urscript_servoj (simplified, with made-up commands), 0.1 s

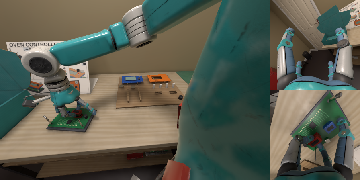R joints 60 30 -72 81 66 -79 120, 471 -133 48, 0 -1 -100, 52 -85 1, 13, tips 0 -12 121, 75 0 122, 0 14 122, -79 0 121. L joints -61 73 37 143 -62 -10 -123, 344 406 368, 95 -31 -7, -29 -94 17, 126, tips 0 73 123, 73 0 123, 0 -73 123, -73 0 123. Torso joints 484. Base. Head -55 36. Camera 126 -72 343, 46 -66 -59, -82 -57 0
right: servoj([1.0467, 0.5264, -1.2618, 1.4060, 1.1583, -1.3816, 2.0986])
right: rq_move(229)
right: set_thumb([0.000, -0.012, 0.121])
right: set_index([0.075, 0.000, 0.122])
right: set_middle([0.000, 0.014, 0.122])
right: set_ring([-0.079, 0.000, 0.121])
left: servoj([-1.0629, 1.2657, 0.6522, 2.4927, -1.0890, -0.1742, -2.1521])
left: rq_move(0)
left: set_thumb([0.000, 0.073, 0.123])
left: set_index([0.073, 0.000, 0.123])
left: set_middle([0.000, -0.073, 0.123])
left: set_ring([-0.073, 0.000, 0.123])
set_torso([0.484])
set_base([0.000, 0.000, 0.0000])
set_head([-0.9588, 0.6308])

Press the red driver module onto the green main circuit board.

right: servoj([1.0422, 0.5237, -1.2643, 1.4037, 1.1539, -1.3773, 2.0994])
right: rq_move(254)
right: set_thumb([0.000, 0.019, 0.094])
right: set_index([0.076, 0.000, 0.122])
right: set_middle([0.000, -0.028, 0.078])
set_base([0.000, 0.000, 0.0001])
